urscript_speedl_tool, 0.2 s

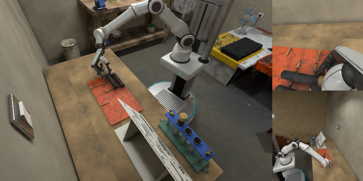R -191 728 811, 56 72 -40, -80 34 -50, 11, tips 21 43 176, 22 88 178, 9 62 100, -14 57 89, -30 57 80. Base. Camera 782, 2 74 67, 100 -3 0

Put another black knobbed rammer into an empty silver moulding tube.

speedl(in_tool([0.130, -0.056, -0.083, 0.01, -0.11, -0.05]), a=5)
rq_move(255)
set_thumb([0.000, 0.000, 0.000])
set_index([0.000, 0.000, 0.000])
set_middle([0.000, 0.001, -0.011])
set_ring([0.000, 0.002, -0.013])
set_little([0.001, 0.001, -0.005])
set_base([0.000, 0.000, 0.00])
